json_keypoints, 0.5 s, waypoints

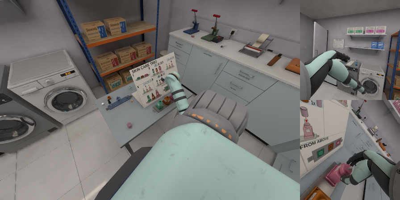R 252 -598 93, 0 -1 -100, -14 -99 1, 36, tips 13 15 104, 20 64 105, 5 64 105. L 285 453 470, 65 -61 -46, -76 -51 -40, 81, tips 13 10 103, 18 -89 104, 3 -89 105. Base. Head -49 51. Camera 45 -56 655, 41 -47 -78, -75 -66 1
{"right": {"points": [252.6, -597.4, 212.8, 256.3, -570.4, 92.6, 248.6, -626.1, 93.0], "thumb": [12.8, 14.9, 104.1], "index": [20.2, 63.8, 105.0], "middle": [5.3, 63.7, 105.0]}, "left": {"points": [207.4, 526.0, 525.3, 246.8, 427.5, 449.9, 323.4, 478.9, 490.0], "thumb": [12.7, 10.3, 103.3], "index": [17.8, -89.0, 104.3], "middle": [3.4, -89.5, 105.3]}, "base": [0.0, 0.0, 0.000], "head": [-0.848, 0.890]}

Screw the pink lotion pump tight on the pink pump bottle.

{"right": {"points": [251.0, -597.8, 212.2, 228.1, -581.3, 92.3, 273.0, -614.2, 92.1], "thumb": [12.6, 15.0, 104.1], "index": [19.9, 63.1, 105.0], "middle": [5.2, 63.6, 105.0]}, "left": {"points": [205.4, 525.1, 526.1, 244.9, 426.9, 450.5, 321.5, 478.2, 490.7]}, "base": [-0.1, 0.3, 0.001], "head": [-0.847, 0.891]}
